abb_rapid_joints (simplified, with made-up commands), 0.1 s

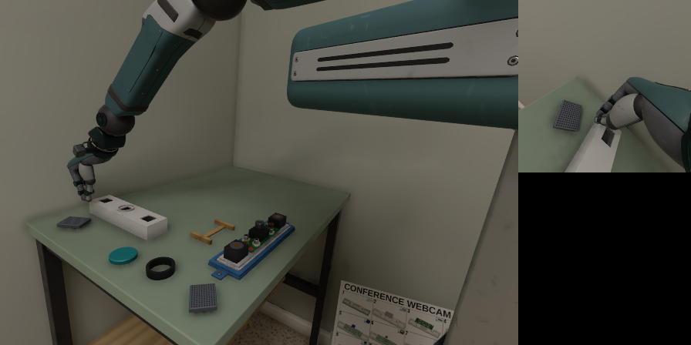R joints -32 85 54 4 0, 661 394 861, 0 0 -100, 85 53 0, 0, tips 15 39 124, 17 50 125, 7 44 68. Torso joints 832. Base. Camera -107 387 1133, 79 -55 -26, -55 -83 8
MoveAbsJ [-32.0,84.6,54.1,4.2,-0.2], v10, fine, tool0;
g_MoveTo 0.0;
Set_thumb [14.6,38.9,124.1];
Set_index [16.8,50.2,125.3];
Set_middle [6.7,44.0,68.4];
Set_torso [832.4];
Set_base [0.0,0.0,0.0];

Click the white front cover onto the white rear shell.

MoveAbsJ [-31.9,85.9,52.7,4.3,-0.3], v60, fine, tool0;
g_MoveTo 0.6;
Set_thumb [14.9,43.2,122.6];
Set_index [17.3,47.3,124.4];
Set_middle [6.7,43.7,68.7];
